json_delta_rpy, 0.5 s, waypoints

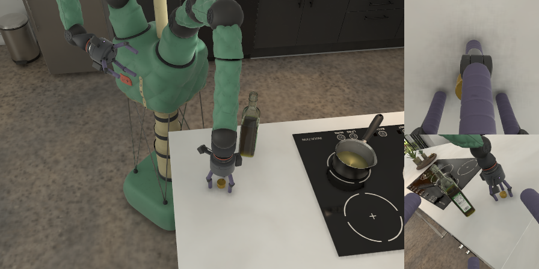R 333 202 331, -10 98 -20, 99 11 5, 102. L 333 587 13, 0 0 -100, 92 39 0, 67. Camera 985 1026 1100, -53 -43 -73, -62 78 -1

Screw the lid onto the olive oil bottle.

{"right": {"position": {"x": 0.5, "y": -0.4, "z": 0.4}}, "left": {"position": {"x": -0.5, "y": -0.2, "z": -0.6}, "rotation": {"roll": -0.1, "pitch": 0.1, "yaw": 0.0}, "grip": 0.26}}
